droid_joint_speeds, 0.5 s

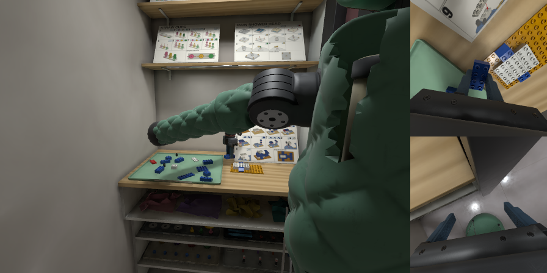R joints 60 39 -99 144 -146 98 -76, 423 -61 24, 34 0 -94, 0 -100 0, 110. L joints 46 65 -52 102 72 -91 -16, 727 495 65, 0 0 -100, -73 -68 0, 30. Torso joints 759. Base. Camera -505 241 472, 92 31 -22, 32 -95 0

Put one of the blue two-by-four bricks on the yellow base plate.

[0.00, 0.00, 0.00, 0.00, 0.00, 0.00, 0.00, 0.00, 0.05, -0.18, -0.11, 0.26, -0.08, -0.11, -0.45, 0.81, 0.000, 0.000, 0.000, 0.000]
